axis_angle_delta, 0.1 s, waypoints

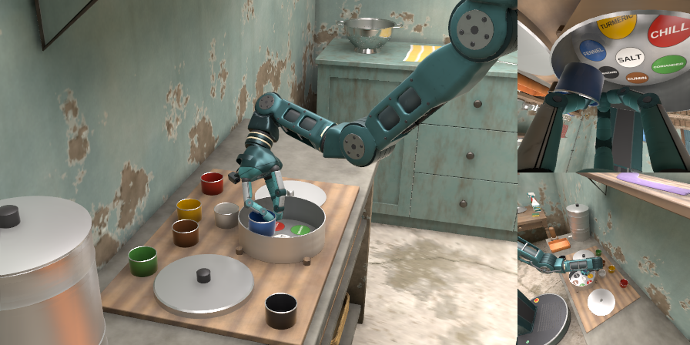R 467 41 96, -57 26 -78, -54 -83 12, 4, tips 0 -15 150, 10 6 148, 4 -2 149. Base. Camera -213 1035 758, 53 -73 -42, -81 -59 -1

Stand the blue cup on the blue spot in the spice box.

position: 0.1 0.1 -4.3; rotation: -0.22 -0.97 -0.10 0.1; gripper: 2.0; thumb: 0.0 2.2 -1.3; index: -2.2 -1.3 -1.7; middle: 2.5 -1.4 -2.5
base: 0.0 0.0 0.0
